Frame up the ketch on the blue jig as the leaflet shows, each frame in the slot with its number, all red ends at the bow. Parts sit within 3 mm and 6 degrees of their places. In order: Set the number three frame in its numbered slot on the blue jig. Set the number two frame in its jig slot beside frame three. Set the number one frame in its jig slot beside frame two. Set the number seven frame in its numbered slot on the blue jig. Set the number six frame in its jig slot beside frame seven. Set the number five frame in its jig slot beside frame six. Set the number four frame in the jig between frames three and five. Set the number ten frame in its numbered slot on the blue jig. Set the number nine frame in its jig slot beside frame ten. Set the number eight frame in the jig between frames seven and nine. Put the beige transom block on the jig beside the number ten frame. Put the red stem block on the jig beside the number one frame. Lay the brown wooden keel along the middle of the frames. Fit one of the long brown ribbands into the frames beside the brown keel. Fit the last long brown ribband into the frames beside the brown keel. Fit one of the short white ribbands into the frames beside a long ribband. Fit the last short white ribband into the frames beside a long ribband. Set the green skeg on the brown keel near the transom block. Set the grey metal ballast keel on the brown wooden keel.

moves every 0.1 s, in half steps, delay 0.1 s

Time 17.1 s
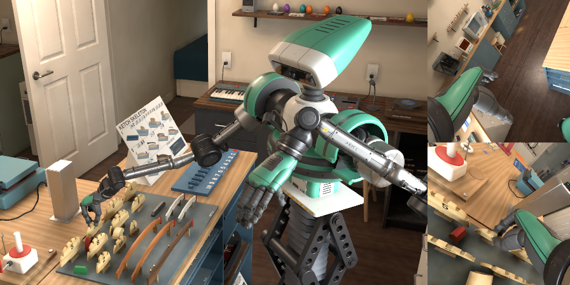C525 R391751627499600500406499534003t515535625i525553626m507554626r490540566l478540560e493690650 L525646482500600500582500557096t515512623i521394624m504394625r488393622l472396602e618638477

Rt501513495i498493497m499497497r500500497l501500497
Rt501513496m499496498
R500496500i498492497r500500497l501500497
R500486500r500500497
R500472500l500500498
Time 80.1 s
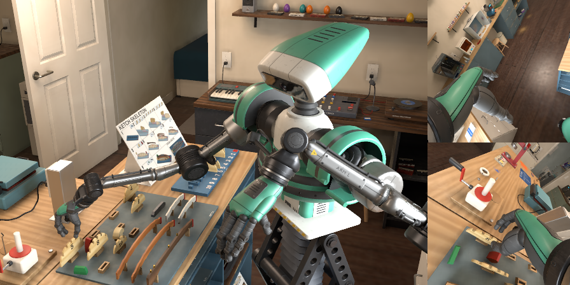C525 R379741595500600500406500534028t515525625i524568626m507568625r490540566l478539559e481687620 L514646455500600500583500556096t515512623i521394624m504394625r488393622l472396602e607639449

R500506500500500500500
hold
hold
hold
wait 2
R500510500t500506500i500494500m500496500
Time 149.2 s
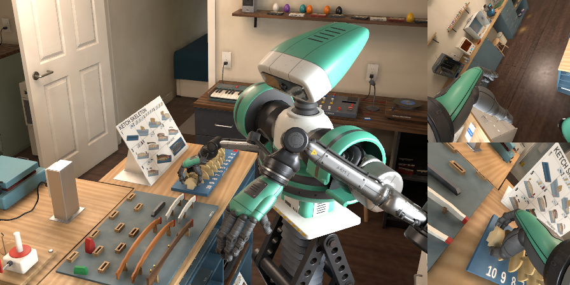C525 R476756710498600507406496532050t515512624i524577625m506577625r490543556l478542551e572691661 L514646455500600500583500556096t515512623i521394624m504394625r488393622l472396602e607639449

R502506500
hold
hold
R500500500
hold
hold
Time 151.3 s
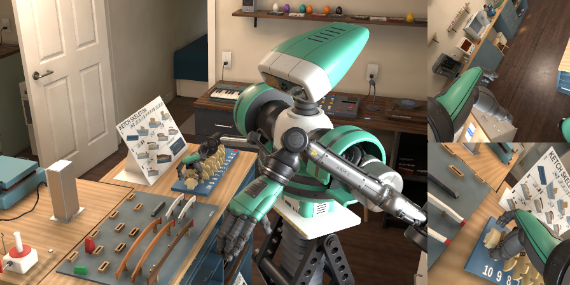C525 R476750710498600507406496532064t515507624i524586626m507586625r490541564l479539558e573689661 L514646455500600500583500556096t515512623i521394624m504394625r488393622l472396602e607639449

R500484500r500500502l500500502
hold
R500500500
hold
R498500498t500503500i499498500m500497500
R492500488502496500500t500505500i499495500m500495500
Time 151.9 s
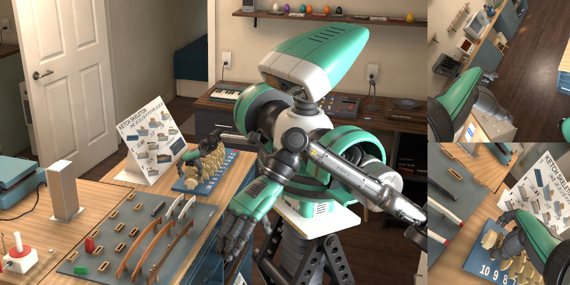C525 R476748710498600507406496533063t515508624i524586625m507585625r490541566l479539559e574689662 L514646455500600500583500556096t515512623i521394624m504394625r488393622l472396602e607639449

R480498476502490500500t500505500m500495500
R465498457502484500500t500505500i500495500m500495500
R452496442504478501500t500504500i500495500m500496500
R442496428504474501500i500499500m500499500
R438496419504470501500t500507499i500497499m500496499r500500499l500500498
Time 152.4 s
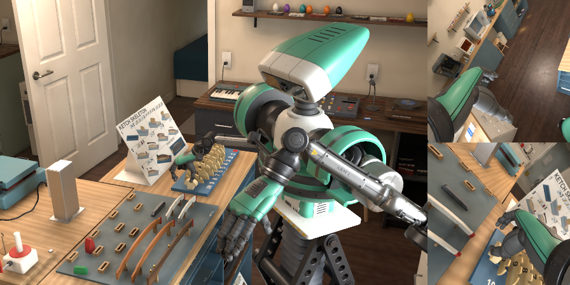C525 R466748697496600509402494516048t515515624i523579626m506578625r490541566l479539559e570690663 L514646455500600500583500556096t515512623i521394624m504394625r488393622l472396602e607639449

R434496416504468501500t500501500i500499500m500499500r500500501l501500500
R434496416504468501500t500504500i500496500m500497500r500499500
R432496416504470501500t500498500i500500501m500501500r500500501l500500501
R434496416506470501500t500498500i500501500m500501500
R434494416506468503500
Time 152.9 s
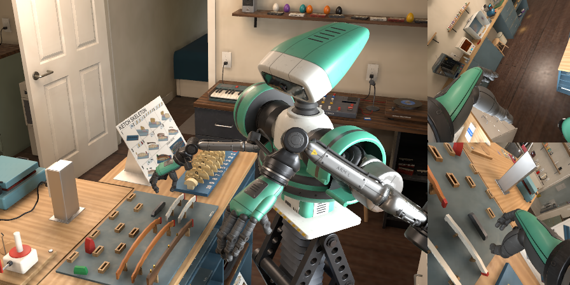C525 R448747675493599512401494487045t515517624i523577626m506577625r490540566l479539559e558693667 L514646455500600500583500556096t515512623i521394624m504394625r488393622l472396602e607639449

R434496416504468501500
R434496416504470501500
R434494416504468501500
R434494416504468501500
R434494416504468503500
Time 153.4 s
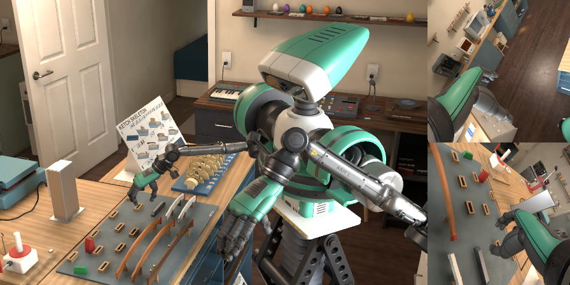C525 R430746652488598514409495458046t515516624i523578625m506577625r490540566l478539560e539693670 L514646455500600500583500556096t515512623i521394624m504394625r488393622l472396602e607639449

R435496414504470503500
R435496414504470501500
R434494416504468501500
R434494416504468501500e417502466
R434496416504470503500
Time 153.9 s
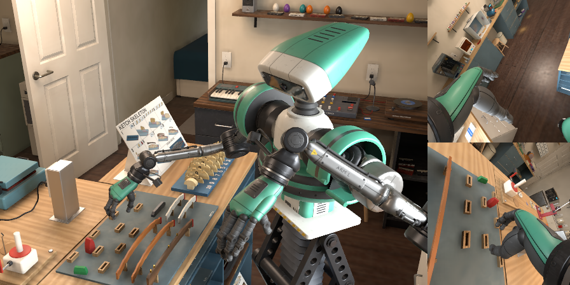C525 R412745630484598515425498434046t515516624i523578625m506577625r490540566l478539560e516693666 L514646455500600500583500556096t515512623i521394624m504394625r488393622l472396602e607639449

R437496415504470503500
R438496417504470501500
R439498421502470500500
R449502433502476502500
R465506451502482502500
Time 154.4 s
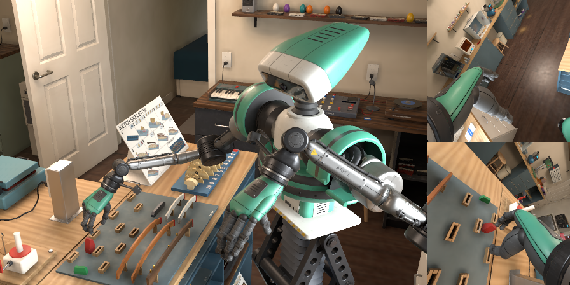C525 R395745609479597513445500416046t515516624i523578625m506577625r490540566l478539560e495692650 L514646455500600500583500556096t515512623i521394624m504394625r488393622l472396602e607639449

R481510472502490500500
R492512488500496500500
R498510498
hold
R500502500
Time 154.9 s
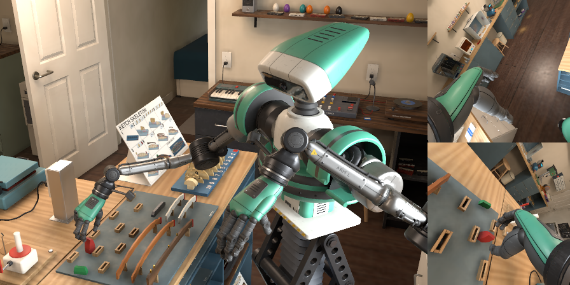C525 R392747605478597513450500414046t515516624i523578625m506577625r490540566l478539560e492691645 L514646455500600500583500556096t515512623i521394624m504394625r488393622l472396602e607639449

hold
hold
hold
hold
R500510500500502500500t500505500i500495500m500495500
R498524500500504500500
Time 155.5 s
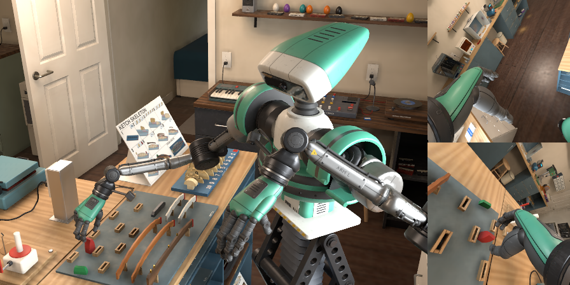C525 R392748605478597513449500414044t515517624i523577625m506576625r490540566l478539560e492692645 L514646455500600500583500556096t515512623i521394624m504394625r488393622l472396602e607639449

R498538498500504500500i500495500m500495500
R498544500t500504500i500495500m500495500
R500538500i500495500m500495500
R500524500t500503500i500495500m500495500
R500512500t500504500i500495500m500495500
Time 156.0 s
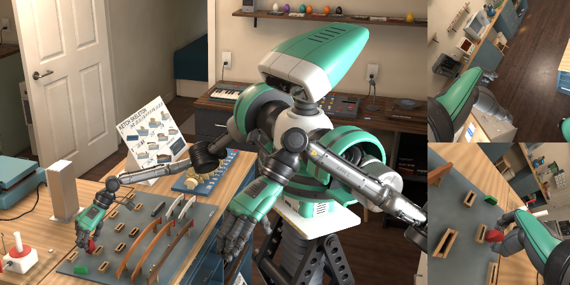C525 R392758605479597513447500415030t515523624i523568625m506568625r490540566l478539560e491693641 L514646455500600500583500556096t515512623i521394624m504394625r488393622l472396602e607639449

Ri500495500m500495500
Rt500504500i500495500m500495500
Rt500504500i500495500m500495500
Rt500501500i500499500m500499500
Rt500506499i500498499m500499499r500500499l501500499
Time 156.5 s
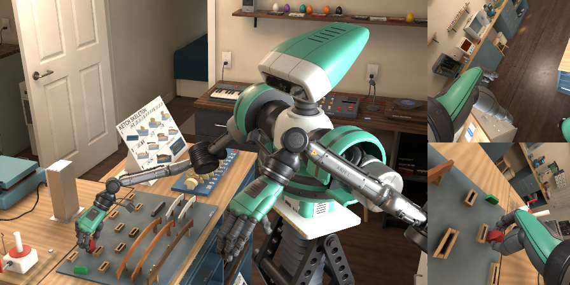C525 R392758605479597513447500415022t515525625i524563626m507562626r490540566l478539560e491693641 L514646455500600500583500556096t515512623i521394624m504394625r488393622l472396602e607639449

Rt501511497i499496498m500497498r500500497l501500497
R500496500t501512497i499495498m499495498
R500486500r500500497l501500497
R500474500t501511498i499493499m500493498r500500497
R502462500r500500497l500500498
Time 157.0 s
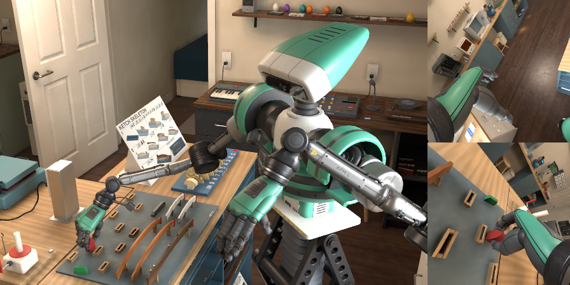C525 R392755605479597513448500415021t515527624i523563625m506562625r490540562l479539556e492693642 L514646455500600500583500556096t515512623i521394624m504394625r488393622l472396602e607639449

R500456500t501511497r500500497l500500498
R500460500
R500470500t501512497m499495498r500501497l500501498
R500484502
hold
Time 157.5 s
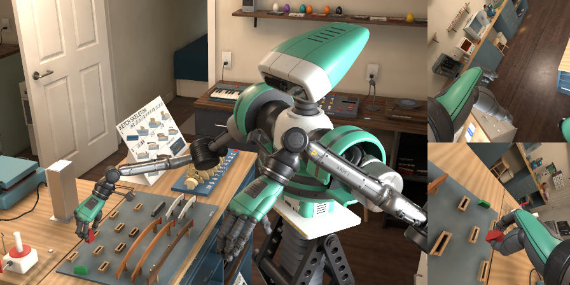C525 R392747605479597514447500415020t515527624i523562626m506562626r490541558l479540553e492692645 L514646455500600500583500556096t515512623i521394624m504394625r488393622l472396602e607639449

Rr499501498l500501499
hold
hold
Rr500502499l500501499 B495498503
B487494509
B478489515
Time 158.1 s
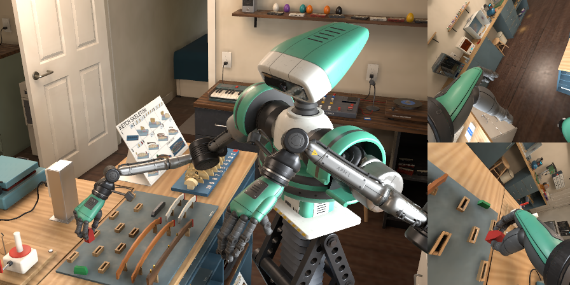C525 R392747604479597514448501415020t515527624i523562626m506562626r490543556l478542551e492692646 L515647455500600501582499557096t515512623i521394624m504394625r488393622l472396602e608639449

B470484521
B463480525
B458477529
B455476532
B453475534
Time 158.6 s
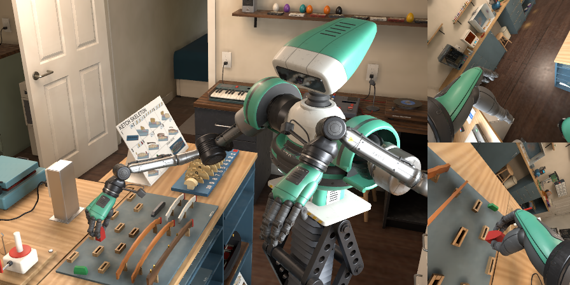C525 R404747607477597511457500410020t515527624i523562626m506562626r490543556l478542551e499692658 L542646471500600500576500565096t515512623i521394624m504394625r488393622l472396602e635639475

B452474534
B454475532
B457477530
B462480527
B468483523
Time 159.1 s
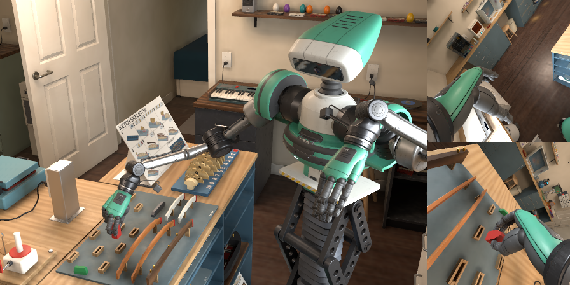C525 R417746610476597508468500405020t515527624i523562626m506562626r490543556l478542551e505692672 L570646492500600500568500573096t515512623i521394624m504394625r488393622l472396602e661639506

B476487517
B484492511
hold
hold
hold
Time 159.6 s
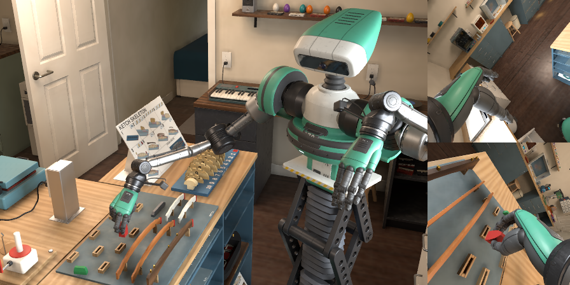C525 R421747611476597507471500404020t515527624i523562626m506562626r490543556l478542551e506692676 L578646499500600500565500576096t515512623i521394624m504394625r488393622l472396602e669639516

hold
hold
hold
hold
hold
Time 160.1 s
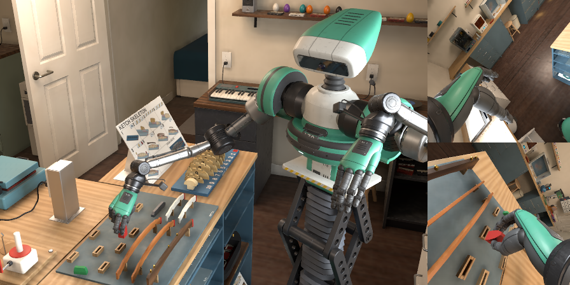C525 R421747611476597507471500404020t515527624i523562626m506562626r490543556l478542551e506692676 L577646498500600500565500576096t515512623i521394624m504394625r488393622l472396602e668639516

hold
R506498513500504500500
R514496533500508500500
R526494558500512500500
R536492578500518500500
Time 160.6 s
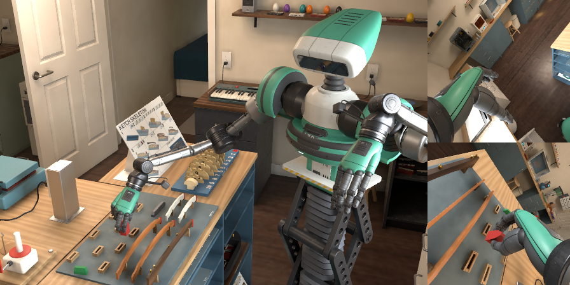C525 R423746618476597509466500406020t515527624i523562626m506562626r490543556l478542551e510692683 L577646498500600500565500576096t515512623i521394624m504394625r488393622l472396602e668639516

R544490592500522500500
R545488596500524500500
R545490598500524500500
R545490598500524498500e564486573
R546490600500524498500e570490562
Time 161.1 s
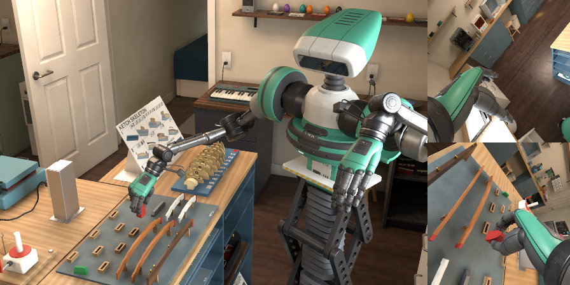C525 R436743643478597513447500415020t515527624i523562626m506562626r490543556l478542551e525689707 L577646498500600500565500576096t515512623i521394624m504394625r488393622l472396602e668639516

R546492600500524498500
R546492602502524498500
R546492602502524498500
R546492602502524498500
R546492602500526498500
